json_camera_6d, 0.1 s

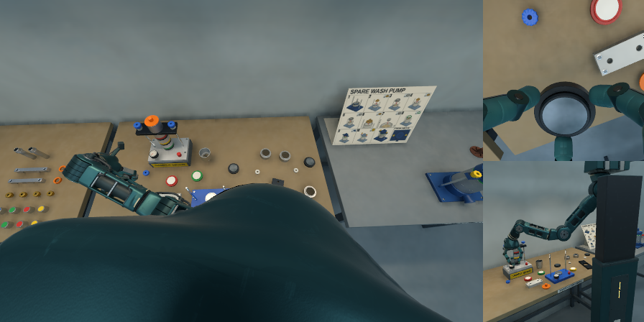R -465 72 714, 0 44 90, 60 72 -35, 54, tips 0 -33 152, 31 18 152, -31 18 152. Base. Camera 868, 0 -45 -89
{"arm": {"position": [-0.465, 0.072, 0.714], "rotation": [0.801, -0.535, 0.267, 0.598, 0.720, -0.353], "gripper": 0.054, "thumb": [0.000, -0.033, 0.152], "index": [0.031, 0.018, 0.152], "middle": [-0.031, 0.018, 0.152]}, "base": [0.000, 0.000, 0.000]}

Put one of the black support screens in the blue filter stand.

{"arm": {"position": [-0.411, 0.070, 0.697], "rotation": [0.855, -0.467, 0.225, 0.519, 0.765, -0.381], "gripper": 0.039, "thumb": [0.000, -0.029, 0.151], "index": [0.025, 0.015, 0.150], "middle": [-0.026, 0.015, 0.150]}, "base": [0.000, 0.000, 0.000]}
